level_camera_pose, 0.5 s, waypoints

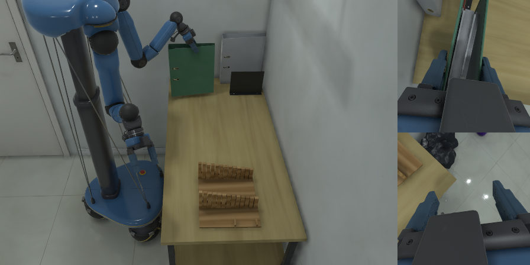R -204 1020 925, 30 73 -61, -57 -37 -73, 94. L -10 1020 1895, 50 86 5, 10 0 -100, 55. Base. Camera 2155, 1 67 74, 100 -1 0
R449755481530573439443463427094 L498755724550586505510500400055 B500500500

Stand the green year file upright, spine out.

R449755481531573439443463427094 L497753723550587506510501400045 B504511500
